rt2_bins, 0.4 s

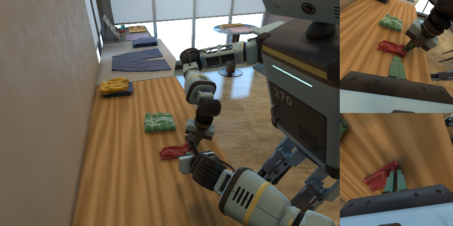R 415 -140 823, 24 -10 -97, -89 37 -26, 6. L 477 -8 910, -3 -85 -52, -100 3 0, 0. Base. Camera 652 506 1445, -18 -82 -55, -97 24 -4

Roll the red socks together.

0 130 128 134 134 142 131 247 128 128 128 128 128 128 248 128 128 128
